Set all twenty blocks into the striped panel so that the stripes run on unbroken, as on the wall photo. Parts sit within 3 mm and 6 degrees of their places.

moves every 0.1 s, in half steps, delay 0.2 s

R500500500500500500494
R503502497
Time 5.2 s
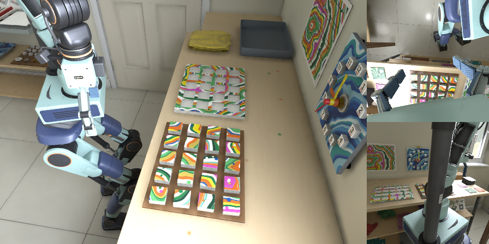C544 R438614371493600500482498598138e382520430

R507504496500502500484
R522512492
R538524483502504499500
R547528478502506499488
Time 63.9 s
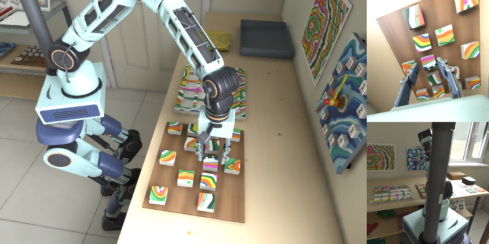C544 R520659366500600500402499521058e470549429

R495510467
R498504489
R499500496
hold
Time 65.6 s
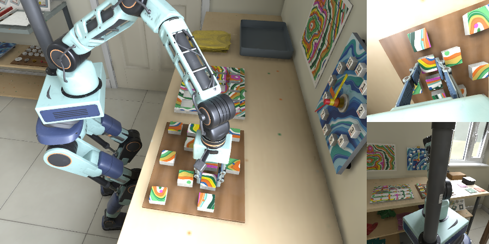C544 R517667354500600500402500521047e472556418

R501468507500502500500
R503454519500506500500
R508452546500514500500e491472545
R514460578500526500500
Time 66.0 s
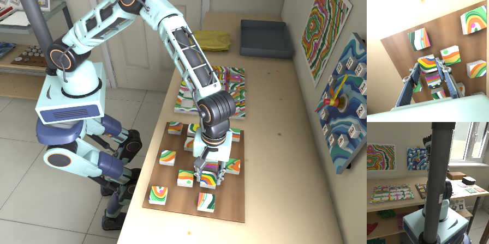C544 R518664355500600500402500522047e471554419

R519476605501536502500
R521492619501544502500
R521500625501546502500e494486587
R522500629501548502500e492492589
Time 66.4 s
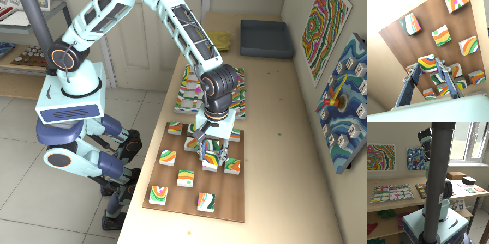C544 R520655370501600500408501539047e469547432

R522500629501548502500e488494584
R522500629501550502500e486498581
R522500626501550502500e486502578
R522500626502548499500e484506577
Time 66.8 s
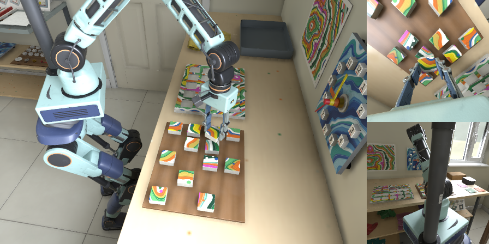C544 R525655398500600499427500569047e467545451

R520502628502548499500e483510575
R522502629501550502500e483514573
R523502628501550502500e486520570
R522504626503548500500e485524568
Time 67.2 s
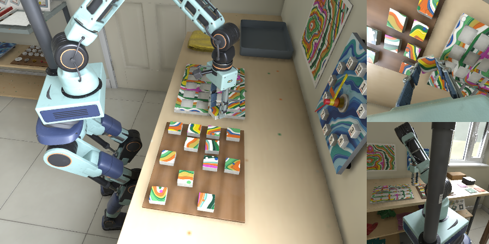C544 R530655422500600499453501588047e463546468

R520508628502548499500
R521514625500546500500
R519518613500540500500
R517516593502530499500
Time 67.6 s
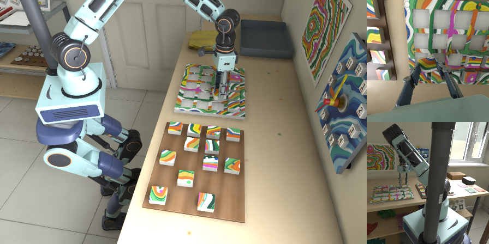C544 R536656453500600500492500600047e460551483

R510510560503520500500
R505506533503510500500e499514514
R502504511
hold
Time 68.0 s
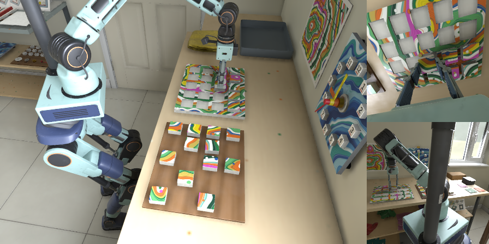C544 R539659473499600499516501599047e459558492

hold
hold
hold
R498510501
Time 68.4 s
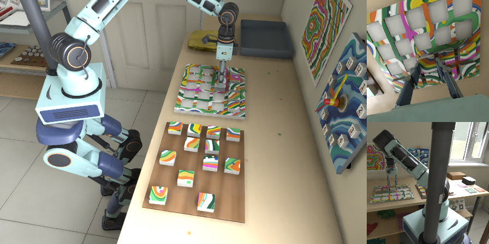C544 R539660475500600500517500599047e459559493

R500520503497500500500
R501526502
R500522500498500501500
R499516498
